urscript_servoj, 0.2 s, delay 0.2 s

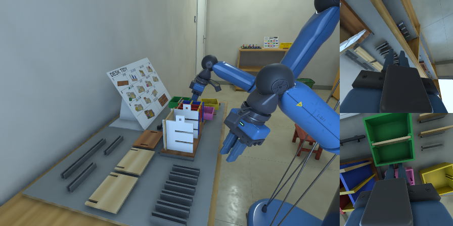R joints -4 15 102 -1 -96 4, 586 -185 894, 35 0 -94, -1 -100 0, 13. L joints 13 -10 140 5 -110 -145, 393 268 940, 34 0 -94, -66 71 -24, 18. Torso joints 675. Base. Camera 407 724 1267, 29 -86 -42, -95 -30 -4
servoj([-0.0701, 0.2537, 1.7719, -0.0239, -1.6692, 0.0739]) # right
rq_move(220) # right
servoj([0.2193, -0.1746, 2.4367, 0.0812, -1.9199, -2.5360]) # left
rq_move(206) # left
set_torso([0.675])
set_base([0.000, 0.000, 0.0000])

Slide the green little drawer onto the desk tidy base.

servoj([-0.1042, 0.0525, 2.1335, -0.0461, -1.8239, 0.1383]) # right
rq_move(255) # right
set_base([0.000, 0.000, -0.0002])
